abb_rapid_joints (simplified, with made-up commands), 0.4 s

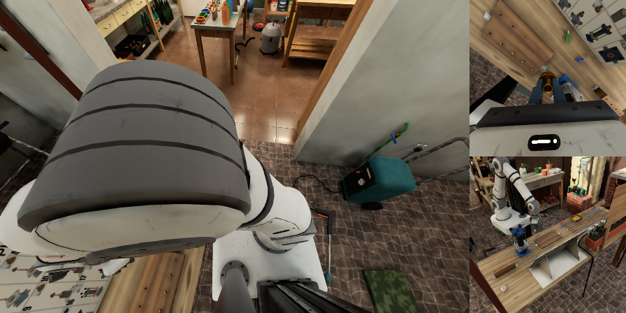R joints -95 23 116 0 41 149, 16 460 221, 0 0 -100, 80 60 0, 19. Torso joints 532. Base. Camera -9 147 788, 52 -3 -85, -5 -100 0
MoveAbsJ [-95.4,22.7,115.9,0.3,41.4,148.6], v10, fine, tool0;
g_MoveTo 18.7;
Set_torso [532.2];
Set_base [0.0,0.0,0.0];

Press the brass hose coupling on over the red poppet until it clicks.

MoveAbsJ [-89.5,12.9,115.8,0.1,51.5,142.9], v300, fine, tool0;
g_MoveTo 0.0;
